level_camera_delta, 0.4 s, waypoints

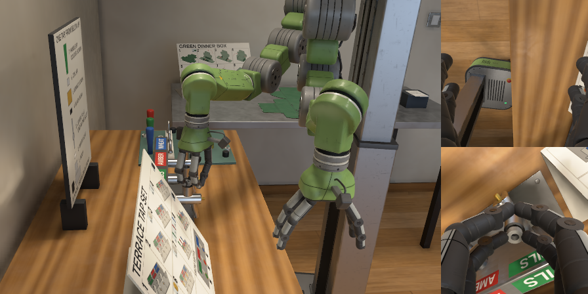R -45 510 974, -2 100 -4, -45 -4 -89, 0, tips 18 -6 146, 18 7 146, -18 16 147, -18 -15 146. L 203 460 673, 0 100 0, -100 0 -7, 126, tips 18 74 147, 18 -74 147, -18 -74 147, -18 74 147. Base. Camera 648, 2 39 92, 100 -4 0

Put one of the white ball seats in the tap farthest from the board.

R501502500t500501499i500497499m500494498r500505499 B500500500
